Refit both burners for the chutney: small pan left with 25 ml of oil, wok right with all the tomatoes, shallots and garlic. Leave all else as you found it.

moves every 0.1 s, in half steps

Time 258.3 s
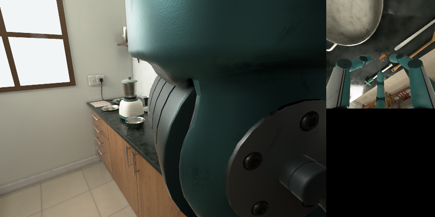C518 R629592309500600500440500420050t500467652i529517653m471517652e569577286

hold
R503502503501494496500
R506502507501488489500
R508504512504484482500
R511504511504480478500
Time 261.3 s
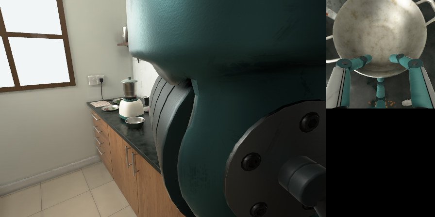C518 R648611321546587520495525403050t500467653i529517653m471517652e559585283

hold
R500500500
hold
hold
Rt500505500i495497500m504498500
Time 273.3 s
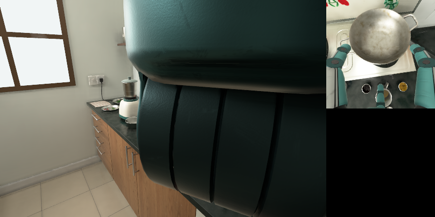C518 R599554421551582528505529405148t500415652i573542652m427542652e549554343

R494484491499502502500t500511500i494497500m506496500
R483462482500502506500t500512500i489494500m511494500
R471438470501502510500t500510500i490494500m510494500
R462420459499504513500t500507500i490494500m510494500
R456408454500506515500t500505500i490494500m510494500
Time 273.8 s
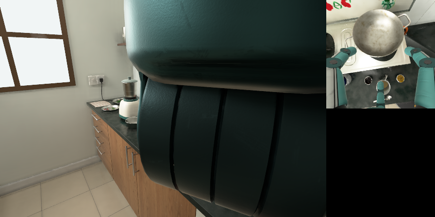C518 R593542415546585527501530404124t500429653i561535653m439535653e549549345

R456408454498506515500t500505500i490494500m510494500
R456408454498506517500t500505500i490494500m510494500
R456408454498506517500t500507500i490494500m510494500
R460418459500504515500t500508500i490494500m510494500
R468434465499504513500t500509500i490494500m510494500
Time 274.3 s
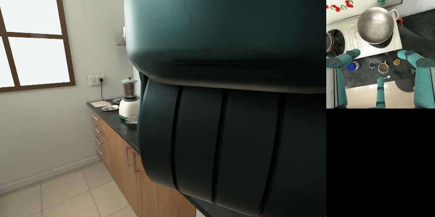C518 R582518403535590525493529405095t500439653i546526653m454526653e551534351

R480458479t500509500i496498500m504498500
R492482492t500509500i496497500m504497500
Rt500508500i497498499m503498499
Rt500510499
Rt500504499i493496499m507496499
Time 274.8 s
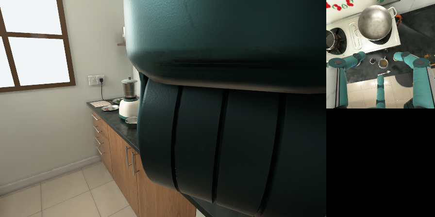C518 R579513400532591524490529405075t500452653i538522652m462522652e551529353

Ri499499499m501499499
Rt500501499 B502500500
Rt500502499m498501500 B506500500
B512500500
B518500500
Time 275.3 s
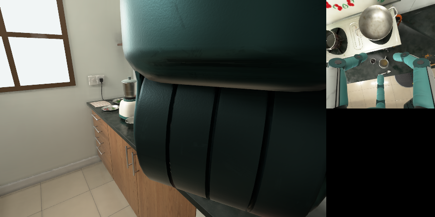C518 R578513402532591524490529405070t500456651i537521651m463521651e550529355

R497502505500500500500 B524500499
B530500499
B536500499
B540500500
B545500500
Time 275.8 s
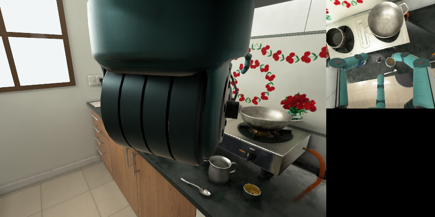C518 R568513416532591524490529405070t500456651i537521651m463522651e540529368

B550500500
B554500499
B558500499
B562500499
R498500501 B565500499
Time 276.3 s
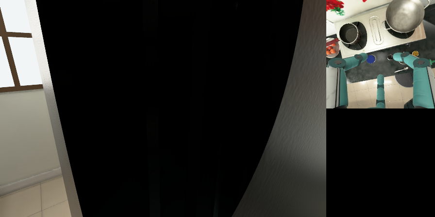C518 R551513439532591524490529405070t500456651i537521651m463522651e522529392

B568500499
B570500499
B572500499
B573500499
B574500499
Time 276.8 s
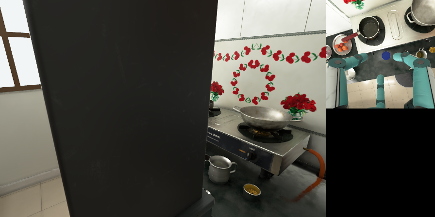C518 R528513470532591524490529405070t500456651i537521651m463522651e500529422

B575500499
B575500499
B574500499
B573500499
B572500499
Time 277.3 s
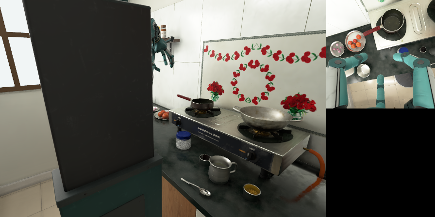C518 R505513502532591524489529405070t500456651i537521651m463522651e477529455

B570500499
B568500499
B565500499
B562500499
B559500499
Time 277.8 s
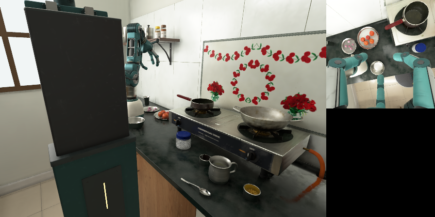C518 R484513531533591524489529405070t500456651i537521651m463522651e456529484

B555500499
B551500499
B546500499
B541500499
B535500500
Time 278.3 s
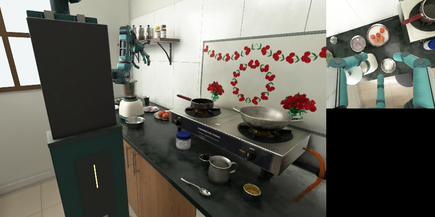C518 R469513553533591524489529405070t500456651i537521651m463522651e441529505

B530500500
B525500500
B519500500
B513500500
B507500500
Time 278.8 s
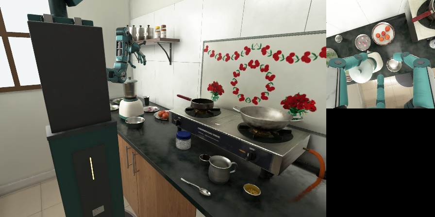C518 R462513563533591524489529405070t500456651i537521651m463522651e434529515

B504500500
B505500500
B510500500
B516500500
B523500500
